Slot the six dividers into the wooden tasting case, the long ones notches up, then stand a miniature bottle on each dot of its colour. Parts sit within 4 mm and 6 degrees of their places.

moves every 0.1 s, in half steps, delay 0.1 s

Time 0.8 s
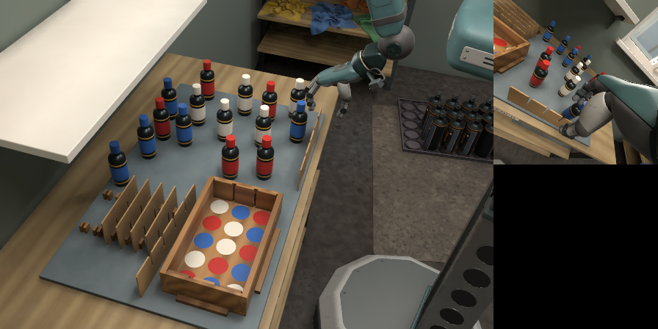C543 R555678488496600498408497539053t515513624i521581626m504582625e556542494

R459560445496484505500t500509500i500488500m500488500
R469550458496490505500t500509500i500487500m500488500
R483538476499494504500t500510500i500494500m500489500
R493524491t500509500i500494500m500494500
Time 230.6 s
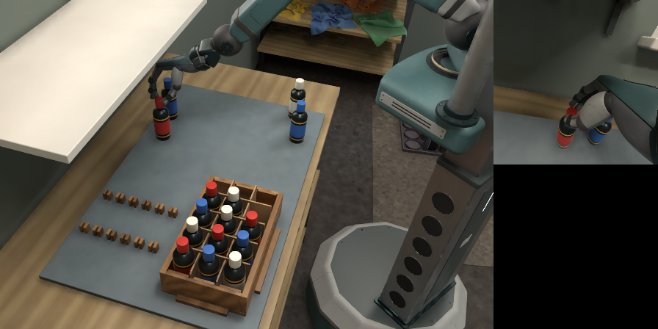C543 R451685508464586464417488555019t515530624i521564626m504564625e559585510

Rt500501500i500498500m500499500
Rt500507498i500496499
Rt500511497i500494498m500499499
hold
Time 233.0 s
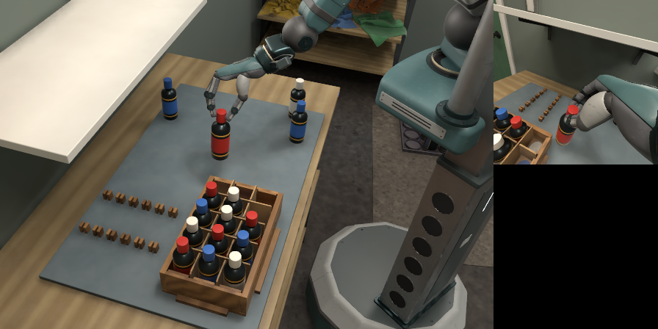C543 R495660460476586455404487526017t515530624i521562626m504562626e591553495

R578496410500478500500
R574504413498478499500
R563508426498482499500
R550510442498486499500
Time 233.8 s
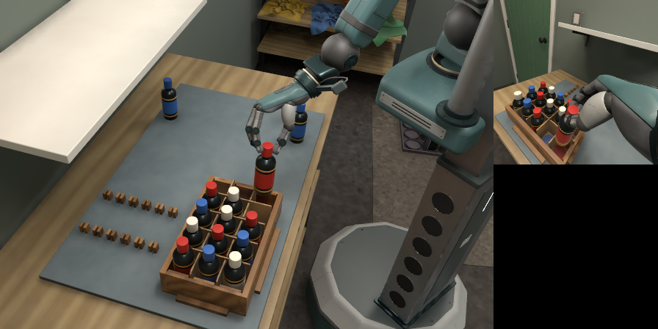C543 R517661435488586451401488504017t515530624i521562626m504562626e599550487

hold
hold
hold
hold
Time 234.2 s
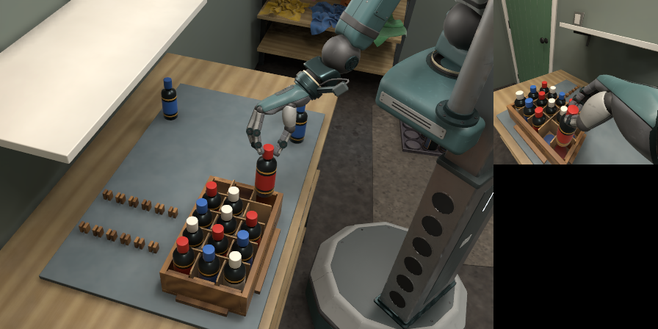C543 R518661434488586451401488503017t515530624i521562626m504562626e599550487

hold
R502508501503498499500
R502520501505498498500
R500540500503498497500
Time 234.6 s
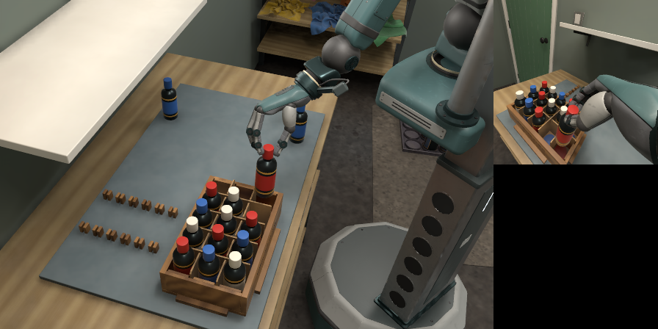C543 R518662434488586451401488503017t515530624i521562626m504562626e599551487

R500556500
R500564500
R501562503
R501554503
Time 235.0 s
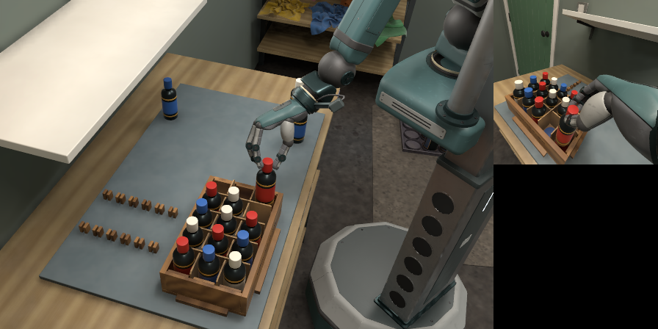C543 R518672434490587452401489502017t515530624i521562626m504562626e592555483

R501546503
R500536500
R500526500
hold
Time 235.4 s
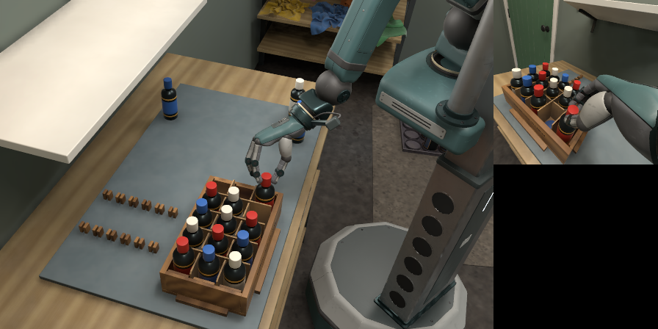C543 R518682434490587452401489502017t515530624i521562626m504562626e585561479

R501502503
hold
hold
R500500500t500506499i500495499
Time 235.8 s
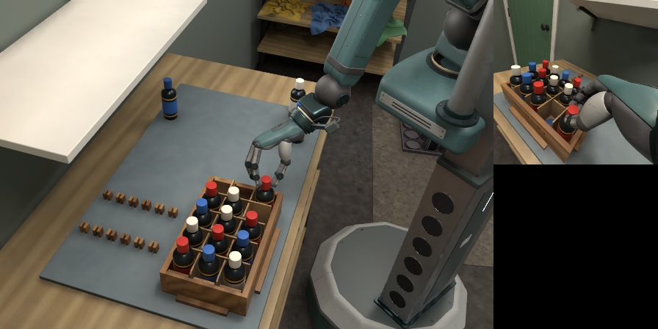C543 R518684434489587452401489502017t515530624i521562626m504562626e584563479

Rt500502500i500498500m500499500
R500498500t500499500i500501500m500501500
Rt500497500i500503500m500504500
Rt500495500i500505500m500506500
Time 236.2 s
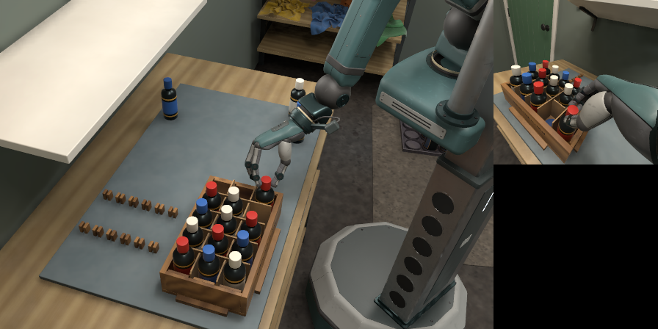C543 R518684434489587452401489502018t515529625i521563626m504562626e584563479

Rt500493500i500508500m500508500
Rt500496500m500505500
Rt500499500i500503500
hold
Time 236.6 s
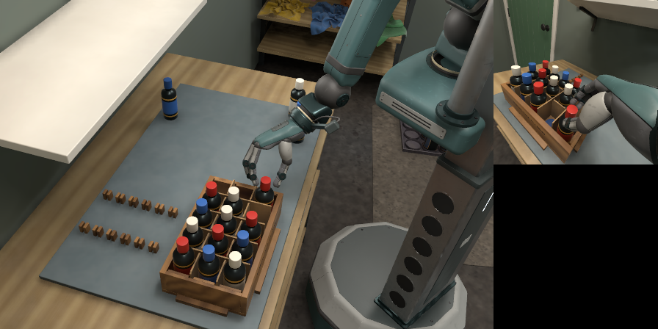C543 R518684434489587452401489502032t515523625i521570626m504570626e584563479

hold
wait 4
R502482501
R499466504
R489450517502502501500
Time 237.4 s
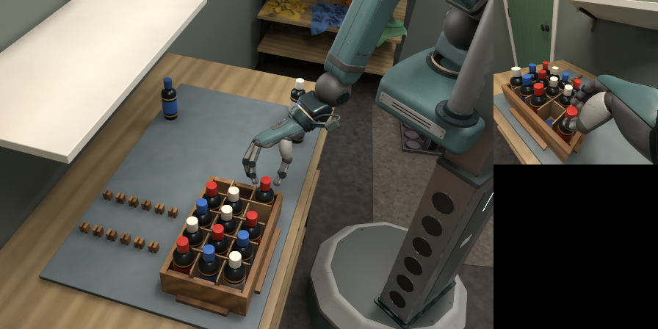C543 R518682434489587452401489502032t515523625i521570626m504570626e585562479

R477448536504506501500
R459464561506510502500
R446488580507514503500
R438502589507516505500
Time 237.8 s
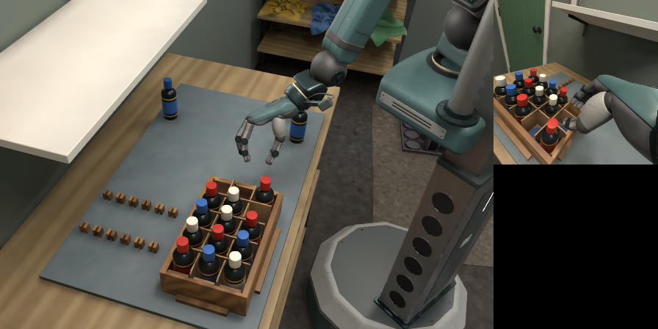C543 R512673444486589456401488507032t515523625i521570626m504570626e589556485

R438504594507516505500
R437502596509514504500
R437502596509514504500
R437502596509514504500
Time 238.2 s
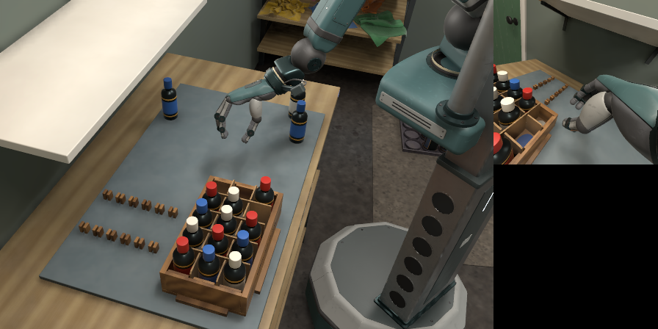C543 R499674462479590463403485517032t515523625i521570626m504570626e584558492

R438504594509514504500
R438502594509512504500
R439502597508512501500
R439502597508512501500
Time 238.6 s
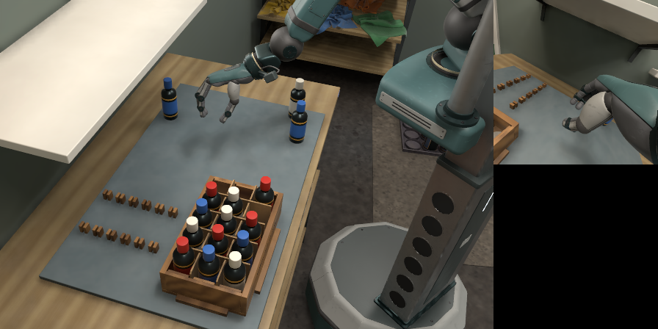C543 R486675482474592470405481524032t515523625i521570626m504570626e579561499

R437502596510512502500
R437502596509510504500
R438502594510510502500
R440504595508508501500
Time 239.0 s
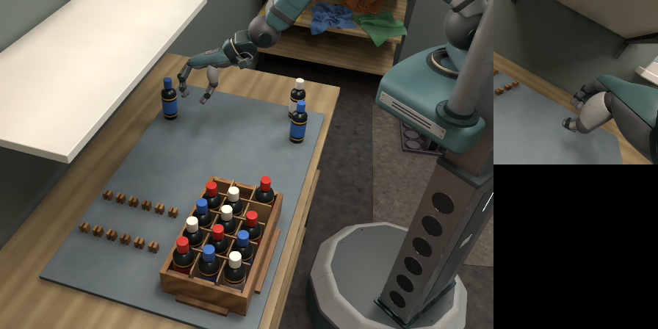C543 R474675499472593477407480530032t515523625i521570626m504570626e573566506

R440502595508508501500
R440502595508508501500
R441502591508506501500
R451502576508504501500
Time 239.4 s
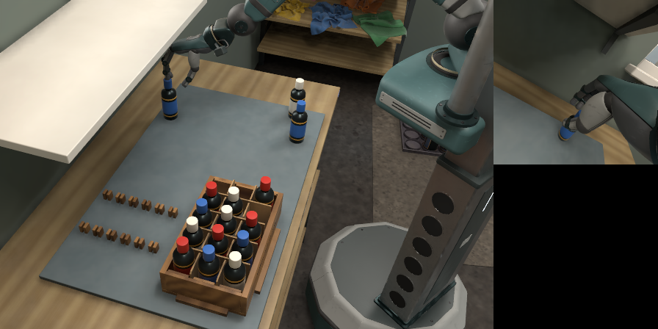C543 R460676520471595485409477535032t515523625i521570626m504570626e567573513

R462502558506504502500
R480506535
R494510515
R500508504
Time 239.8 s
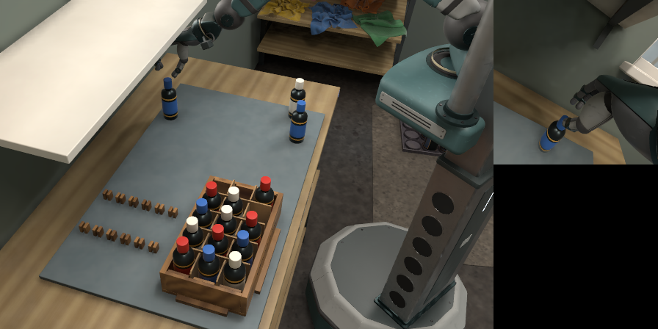C543 R453677531470595489410476536032t515523625i521570626m504570626e564579518

hold
R500500500
hold
hold
R502510501
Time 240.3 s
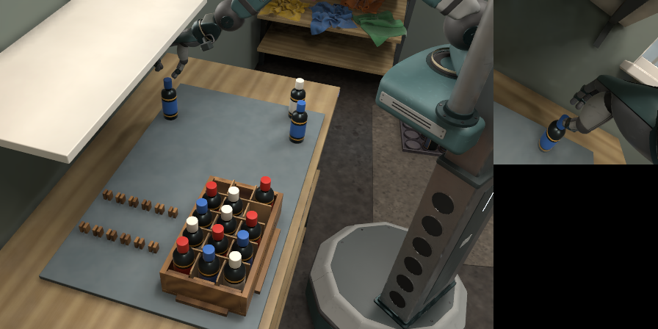C543 R453678531470595489410476536032t515523625i521570626m504570626e563580518

R503520499t500507500i500492500m500494500
R501530498
R501532498i500492500m500494500
R500530500t500505500i500492499m500494500
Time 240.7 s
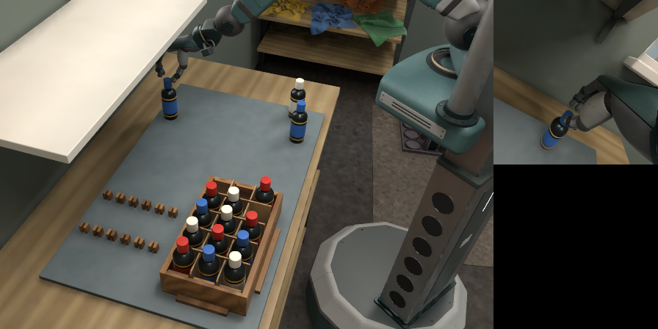C543 R453682531470595489410476536020t515529625i521564626m504565626e562582518

R500524500t500499500i500492500m500494500
R502514501i500497499m500494499
R502508501t501506498i500496498m500499499
Rt501512497i500495497m501499498
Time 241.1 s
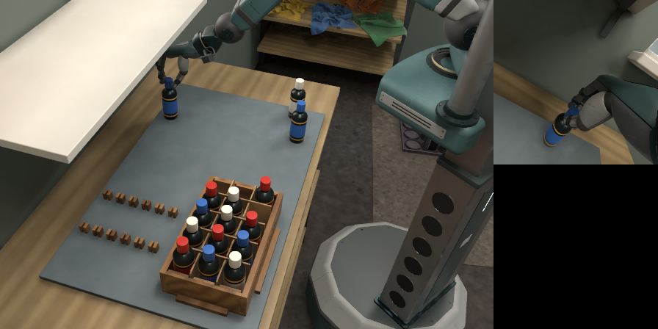C543 R453686530470595489410475536017t515527625i521559626m504560626e560585518

Rt501513497m501500499
Rt500510498i499494498m500498499
Ri499493498m500497499
Rm500496499
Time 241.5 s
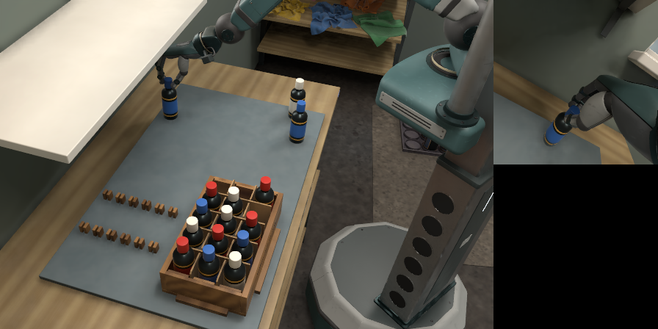C543 R454687530470595489410476536016t515530624i522561626m504562625e560585518

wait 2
R501486496
R506470490500498500500
R521460461500494500500
R539458433500490500500
